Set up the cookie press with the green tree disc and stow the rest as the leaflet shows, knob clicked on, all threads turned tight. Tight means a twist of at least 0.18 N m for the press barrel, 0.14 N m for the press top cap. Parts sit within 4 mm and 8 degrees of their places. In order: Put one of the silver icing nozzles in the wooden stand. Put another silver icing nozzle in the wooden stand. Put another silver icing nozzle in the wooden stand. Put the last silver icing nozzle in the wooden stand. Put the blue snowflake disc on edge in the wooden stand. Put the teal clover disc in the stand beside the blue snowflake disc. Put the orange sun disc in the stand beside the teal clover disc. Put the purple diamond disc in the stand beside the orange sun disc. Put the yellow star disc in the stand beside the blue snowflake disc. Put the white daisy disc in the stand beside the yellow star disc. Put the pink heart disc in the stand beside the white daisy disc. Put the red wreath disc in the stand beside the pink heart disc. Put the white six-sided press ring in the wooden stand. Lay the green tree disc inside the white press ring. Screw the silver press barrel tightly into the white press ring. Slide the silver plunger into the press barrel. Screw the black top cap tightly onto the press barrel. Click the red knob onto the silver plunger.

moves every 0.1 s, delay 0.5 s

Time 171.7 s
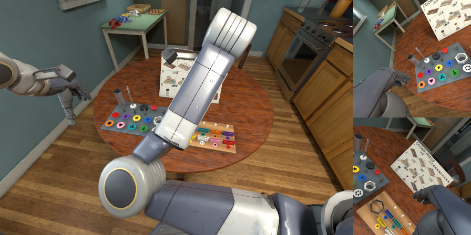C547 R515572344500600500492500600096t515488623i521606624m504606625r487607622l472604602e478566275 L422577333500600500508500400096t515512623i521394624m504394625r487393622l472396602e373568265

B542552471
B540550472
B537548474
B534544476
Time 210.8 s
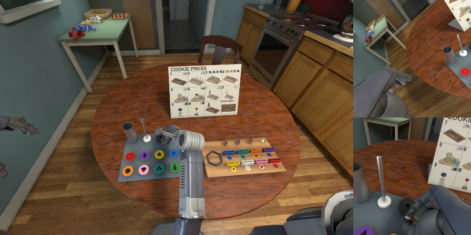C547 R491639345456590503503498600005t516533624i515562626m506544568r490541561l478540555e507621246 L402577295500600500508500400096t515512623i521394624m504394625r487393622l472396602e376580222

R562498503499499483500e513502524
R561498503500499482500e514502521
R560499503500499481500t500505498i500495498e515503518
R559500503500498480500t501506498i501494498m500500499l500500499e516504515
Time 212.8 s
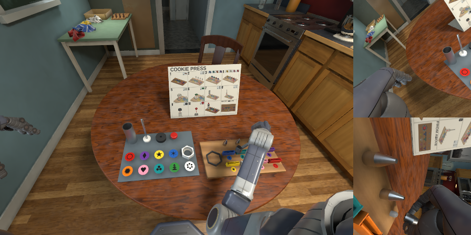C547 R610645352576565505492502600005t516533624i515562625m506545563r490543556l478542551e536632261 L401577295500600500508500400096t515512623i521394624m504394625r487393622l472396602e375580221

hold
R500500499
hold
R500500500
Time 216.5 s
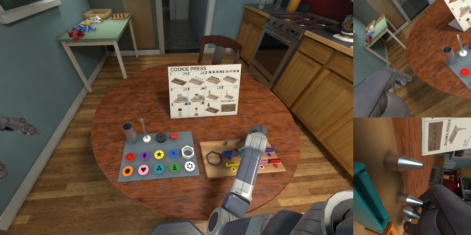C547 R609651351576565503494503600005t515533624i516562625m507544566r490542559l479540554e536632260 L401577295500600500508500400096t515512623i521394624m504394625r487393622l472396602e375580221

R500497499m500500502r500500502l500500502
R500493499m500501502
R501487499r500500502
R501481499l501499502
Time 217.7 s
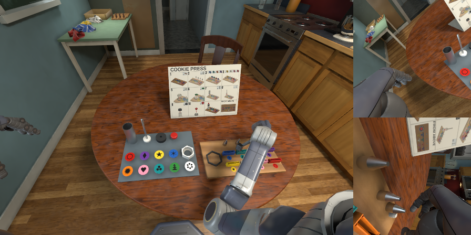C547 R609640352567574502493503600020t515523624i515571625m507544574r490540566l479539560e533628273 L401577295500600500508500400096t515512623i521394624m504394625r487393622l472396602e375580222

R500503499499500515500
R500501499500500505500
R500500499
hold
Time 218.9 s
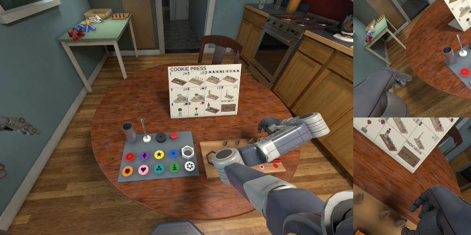C547 R605644352500600500492500600020t515523624i515571625m507544574r490540566l478539560e543614298 L401577295500600500508500400096t515512623i521394624m504394625r487393622l472396602e375580221

hold
hold
hold
Rt500508500i500493500
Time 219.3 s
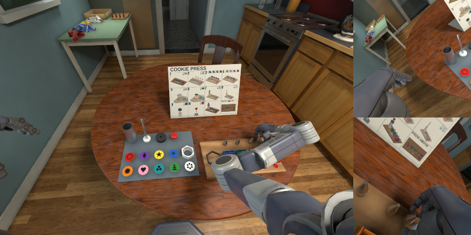C547 R605651352500600500492500600020t515523624i515571625m507544574r490540566l478539560e543616296 L401577295500600500508500400096t515512623i521394624m504394625r487393622l472396602e375580221

Rt500511500i501489500
Rt500511500i501489500
Rt500502499i500498499r500501499
Rt501505498i501495498m500500498r500501498l501500498
Rt501507498i501493498m500500497r500500497
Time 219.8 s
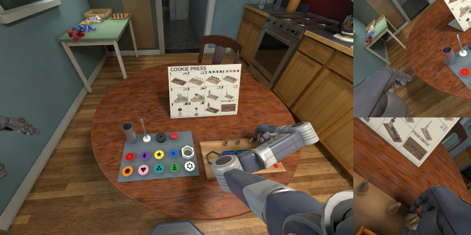C547 R605651352500600500493500600017t515524624i515570625m507544574r490540566l478539560e543616296 L401577295500600500508500400096t515512623i521394624m504394625r487393622l472396602e375580221

R500496500m500500497r500500497l501501497
R500489500m500500497r500500497e499494506
R505485499t501507498i501493498m500500497r500500497l501500498
R514484498i501492498m500500497r500500497l500500498
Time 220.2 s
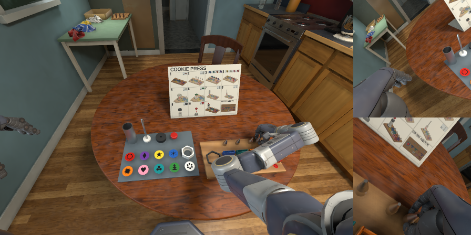C547 R605651352500600500493500600006t515532624i516562625m507544574r490540565l479539559e543616296 L401577295500600500508500400096t515512623i521394624m504394625r487393622l472396602e375580221

R517489497m500500497l500500498
R512498498t500507498m500500497r500500497l500500498
R506503499
Rm500500497r499501498l500501498
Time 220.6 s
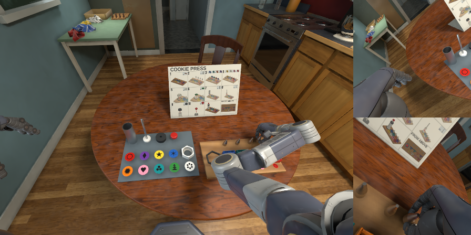C547 R606648352500600500492500600005t515532624i516561625m507544570r491540562l479540556e543614298 L401577295500600500508500400096t515512623i521394624m504394625r487393622l472396602e375580221

hold
hold
R501504499m500501498r500501499l500501499
R501508499
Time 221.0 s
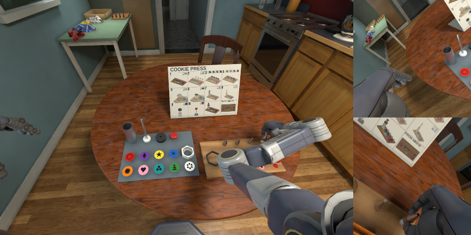C547 R610646352500600500493500600005t515532624i516561625m507544566r491540558l479540553e547612300 L401577295500600500508500400096t515512623i521394624m504394625r487393622l472396602e375580221

R501510499
R500510499r500501499
R500508499
R500505499501500500500
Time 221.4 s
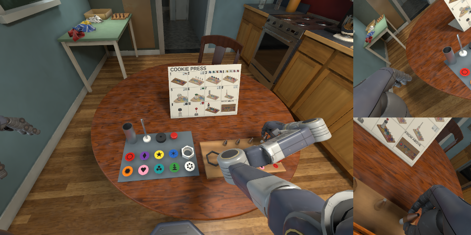C547 R611646352500600500492500600005t515532624i516561625m507545563r490541557l478541552e547612300 L401577295500600500508500400096t515512623i521394624m504394625r487393622l472396602e375580221

R500503499
hold
hold
hold
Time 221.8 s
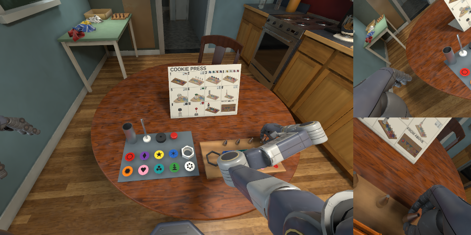C547 R611651351500600500492500600006t515532624i516561625m507545562r490542556l478542551e547614298 L401577295500600500508500400096t515512623i521394624m504394625r487393622l472396602e375580221

Rt500504499i500496499
Rt501500500i500499500
Rt500498500i500501500
Rt500497500i500503500
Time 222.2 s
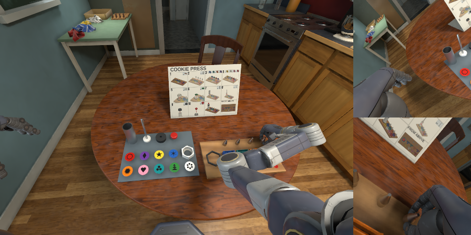C547 R611651352500600501492499600006t515532624i516561625m507545562r490542556l478542551e547614298 L401577295500600500508500400096t515512623i521394624m504394625r487393622l472396602e375580221

Rt500497500i500504500
Rt500493500i500508500m500500502r500499502l500499501
Rt500485500i500515500m500497504r500497503l500498504
Rt500485500i500515500m500498507r500499506l500499503
Rm499499507r500499504l501499505
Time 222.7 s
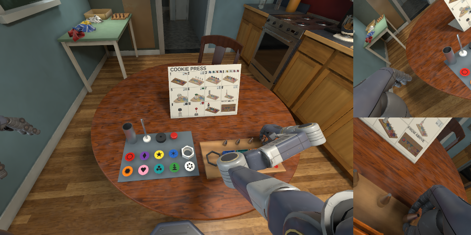C547 R611651352500600501492499600009t515530624i515563625m507545562r490542556l478542551e547614298 L401577295500600500508500400096t515512623i521394624m504394625r487393622l472396602e375580221

Rt500495500m499500506r500500503
Rm500501505r500500502l501499504
Rr500500502l500500502
R501494499r500500502l500500502
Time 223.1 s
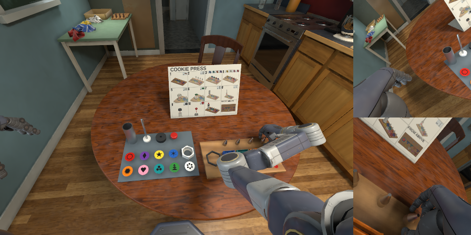C547 R611651352500600501492499600028t515517624i515578626m507543567r490540560l478540554e547614298 L401577295500600500508500400096t515512623i521394624m504394625r487393622l472396602e375580221

R501484499r500500502
R490479498500498502500r500500502e495493506
R470481495500495505500e485497502
R454486493499492507500e478503495
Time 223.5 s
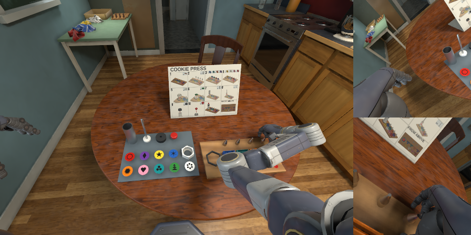C547 R611651352500600501492499600035t515513624i515581625m507544574r490540564l479539559e547614298 L401577295500600500508500400096t515512623i521394624m504394625r487393622l472396602e375580221

R446491492499490508500e475505490
R443495491498489508500e474505487
R443497491498489508500e474506486
R443498491498489509500e474505485
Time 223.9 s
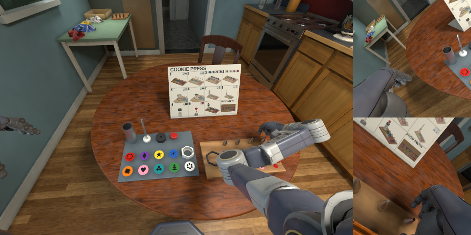C547 R604644351497600501489499599036t515512624i515581625m507544574r490540566l479539560e544612299 L401577295500600500508500400096t515512623i521394624m504394625r487393622l472396602e375580221

R442498491498490509500e475504484
R442499491497490509500e476503483
R443500492497489509500e477502483
R443500492497489508500e478500482
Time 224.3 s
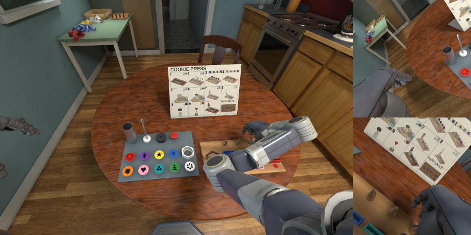C547 R580641347486599498474499597036t515512624i515581625m507544574r490540566l479539560e533615294 L401577295500600500508500400096t515512623i521394624m504394625r487393622l472396602e375580221

R443500492496489508500e478499482
R443501492496489508500e480499482
R443502492496490508500e480498483
R444502492495490507500e481497483
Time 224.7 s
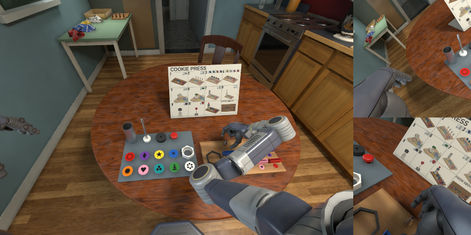C547 R554641344475596491459498591036t515512624i515581625m507544574r490540566l479539560e522617286 L401577295500600500508500400096t515512623i521394624m504394625r487393622l472396602e375580221

R443503492495489507500e483495485
R446504493496490507500e485495486
R451506493496491506500e487496488
R461506494497493505500e491497492
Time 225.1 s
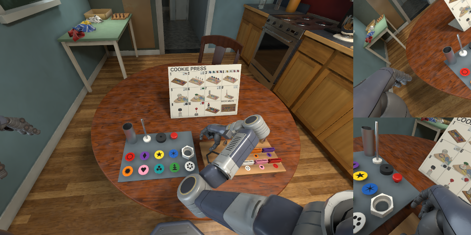C547 R528641340466592481445498584036t515512624i515581625m507544574r490540566l479539560e512616278 L402577295500600500508500400096t515512623i521394624m504394625r487393622l472396602e376580221

R475507496498495504500e495498495
R487505498
R496502499
R501500499500500500500
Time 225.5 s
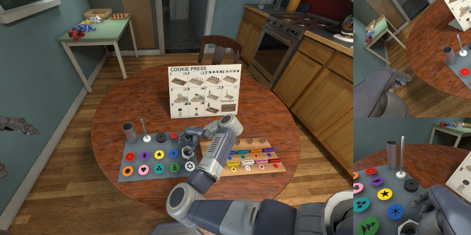C547 R504643337462587469433498575036t515512624i515581625m507544574r490540566l479539560e506614271 L402577295500600500508500400096t515512623i521394624m504394625r487393622l472396602e376580221

hold
hold
hold
hold
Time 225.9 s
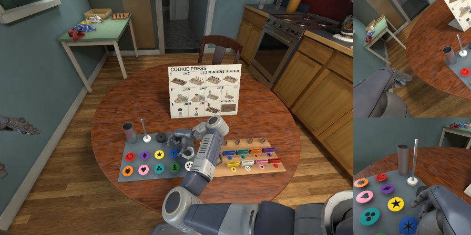C547 R496645336460585465430497571036t515512624i515581625m507544574r490540566l479539560e504614270 L402577295500600500508500400096t515512623i521394624m504394625r487393622l472396602e376580221

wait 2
R501510499
R501520500
R501519500
R501513499
R501508499
R501505499
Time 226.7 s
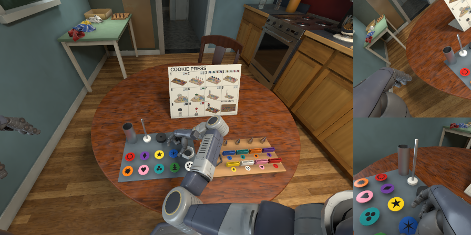C547 R497647336461585465430497571036t515512624i515581625m507544574r490540566l479539560e505615269 L402577295500600500508500400096t515512623i521394624m504394625r487393622l472396602e376580222

hold
hold
Rt500504500i500496500
Rt500507500i500492500
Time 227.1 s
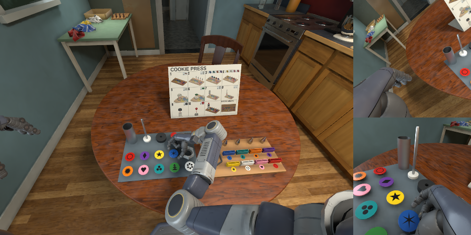C547 R496653336461585465430497571036t515512624i515581625m507544574r490540566l479539560e507616268 L402577295500600500508500400096t515512623i521394624m504394625r487393622l472396602e376580221

Rt500505500i500496500m500500499r500500499l500500499
Rt499508499i500494499m500500497r500500497l500500497
Rt499508499i500494499l501500497
Rm500500497r500500497
R501498500i501494499m500500497r500500497l501501498
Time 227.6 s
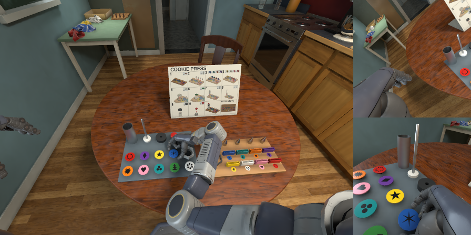C547 R497654336461585465430497571031t516515624i515578626m507544574r490540566l479539560e507617268 L402577295500600500508500400096t515512623i521394624m504394625r487393622l472396602e376580222

R502490499t500507499m500500497r500500497l500500498
R507480499501499499500i501493499m500500497r500500497l500500498
R523477498506496495500m500500497r500501498l500500498e502498508
R540479497511492490500e509502510
